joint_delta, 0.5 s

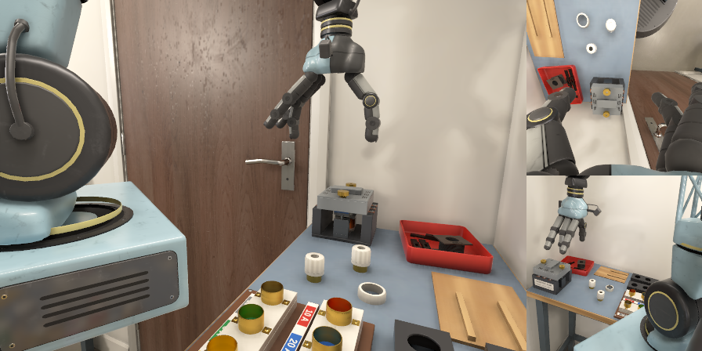R joints 9 2 13 122 1 56 -118, 527 37 257, 0 2 -100, -52 85 2, 135, tips 0 -80 176, 30 124 157, 0 78 178, -30 125 157. Torso joints 480. Camera 88 -397 264, 53 83 -17, 84 -54 0

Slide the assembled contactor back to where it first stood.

R502493499501501511497501t500500500i500500500m500500500r500500500
